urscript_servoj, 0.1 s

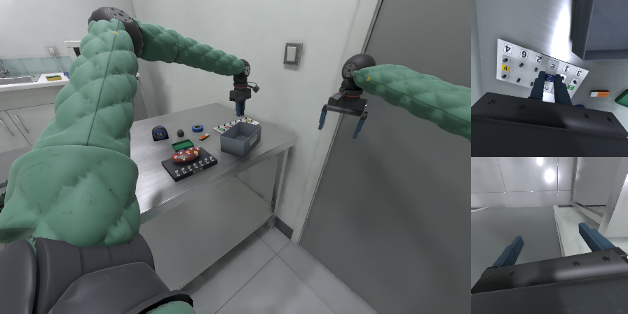R joints 94 8 -79 73 -90 102 -114, 854 157 134, 0 0 -100, 0 100 0, 110. L joints -45 131 26 77 125 -73 91, 850 618 95, -1 -1 -100, -100 9 1, 19. Torso joints 450. Camera 132 62 428, 64 53 -56, 63 -77 0
servoj([1.6452, 0.1324, -1.3807, 1.2753, -1.5659, 1.7778, -1.9914]) # right
rq_move(0) # right
servoj([-0.7855, 2.2915, 0.4532, 1.3363, 2.1812, -1.2809, 1.5915]) # left
rq_move(211) # left
set_torso([0.450])

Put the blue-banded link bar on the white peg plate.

servoj([-0.8855, 2.3038, 0.4902, 1.2151, 2.1893, -1.2741, 1.4410]) # left
rq_move(255) # left
